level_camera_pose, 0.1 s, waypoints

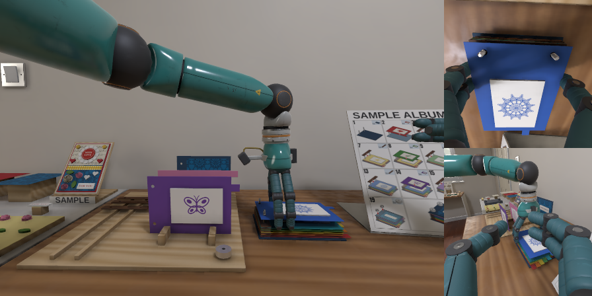R 325 -2 339, -92 -1 39, 39 0 92, 26, tips 0 -22 146, 12 21 147, -12 21 147. L 124 171 471, 5 100 2, 4 -2 100, 109, tips 0 63 146, 12 -62 147, -12 -62 147. Base. Head 36 4. Camera 211, 0 8 100, 100 0 0
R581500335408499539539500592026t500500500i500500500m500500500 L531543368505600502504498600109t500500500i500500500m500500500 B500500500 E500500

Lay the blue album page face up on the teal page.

R581500335408499539539500592027 L531545368505600502504498600094t500469501i500523502m500523502 E498501
